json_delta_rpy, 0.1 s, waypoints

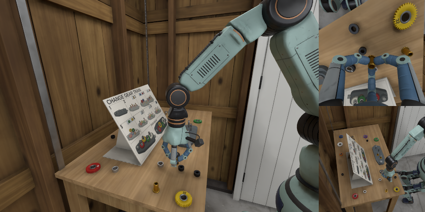R 349 241 49, 1 1 -100, 55 84 1, 11, tips 0 -14 132, 11 7 132, -12 6 132. Base. Camera 84 626 404, 63 -72 -29, -76 -65 -2

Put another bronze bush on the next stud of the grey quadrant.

{"arm": {"position": {"x": 14.0, "y": -41.1, "z": 12.8}, "rotation": {"roll": -0.1, "pitch": 0.1, "yaw": 0.0}, "grip": 0.00, "thumb": {"thumb_x": 0.0, "thumb_y": 3.9, "thumb_z": -2.4}, "index": {"index_x": -8.3, "index_y": -4.4, "index_z": -5.5}, "middle": {"middle_x": 8.0, "middle_y": -3.7, "middle_z": -4.9}}}
